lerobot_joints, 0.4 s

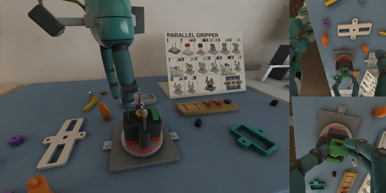R joints 93 34 -70 108 -93 94 -102, 376 -1 150, 3 -3 -100, 97 25 2, 27, tips 0 -22 145, 12 18 145, -12 25 147. L joints 75 97 -55 128 -65 74 45, 344 254 225, 0 -30 -95, 100 -7 3, 126, tips 0 75 145, 12 -74 147, -12 -74 147. Torso joints 474. Base. Head -9 30. Camera 197 -15 250, 85 -14 -51, -16 -99 0
{"right_j1.pos": 93.0, "right_j2.pos": 34.1, "right_j3.pos": -70.0, "right_j4.pos": 108.3, "right_j5.pos": -93.2, "right_j6.pos": 94.0, "right_j7.pos": -101.8, "right_grip.pos": 21, "right_thumb_x.pos": 0.0, "right_thumb_y.pos": -22.4, "right_thumb_z.pos": 144.7, "right_index_x.pos": 11.5, "right_index_y.pos": 18.0, "right_index_z.pos": 144.9, "right_middle_x.pos": -11.5, "right_middle_y.pos": 24.9, "right_middle_z.pos": 146.8, "left_j1.pos": 74.8, "left_j2.pos": 96.6, "left_j3.pos": -54.5, "left_j4.pos": 127.8, "left_j5.pos": -65.2, "left_j6.pos": 74.2, "left_j7.pos": 45.2, "left_grip.pos": 100, "left_thumb_x.pos": 0.0, "left_thumb_y.pos": 75.1, "left_thumb_z.pos": 145.4, "left_index_x.pos": 11.5, "left_index_y.pos": -74.1, "left_index_z.pos": 146.5, "left_middle_x.pos": -11.5, "left_middle_y.pos": -74.1, "left_middle_z.pos": 146.5, "t1.pos": 474.2, "forward.pos": 0.0, "left.pos": 0.0, "turn_left.pos": 0.0, "pan.pos": -9.3, "tilt.pos": 30.5}

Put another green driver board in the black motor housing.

{"right_j1.pos": 92.6, "right_j2.pos": 34.0, "right_j3.pos": -70.4, "right_j4.pos": 108.5, "right_j5.pos": -93.8, "right_j6.pos": 93.7, "right_j7.pos": -101.6, "right_grip.pos": 9, "right_thumb_x.pos": 0.0, "right_thumb_y.pos": -17.2, "right_thumb_z.pos": 143.6, "right_index_x.pos": 11.5, "right_index_y.pos": 18.7, "right_index_z.pos": 145.0, "right_middle_x.pos": -11.5, "right_middle_y.pos": 16.0, "right_middle_z.pos": 144.6, "left_j1.pos": 74.8, "left_j2.pos": 96.6, "left_j3.pos": -54.5, "left_j4.pos": 127.8, "left_j5.pos": -65.2, "left_j6.pos": 74.2, "left_j7.pos": 45.2, "left_grip.pos": 100, "left_thumb_x.pos": 0.0, "left_thumb_y.pos": 75.1, "left_thumb_z.pos": 145.4, "left_index_x.pos": 11.5, "left_index_y.pos": -74.1, "left_index_z.pos": 146.5, "left_middle_x.pos": -11.5, "left_middle_y.pos": -74.1, "left_middle_z.pos": 146.5, "t1.pos": 474.2, "forward.pos": 0.1, "left.pos": 0.1, "turn_left.pos": 0.0, "pan.pos": -9.2, "tilt.pos": 30.5}
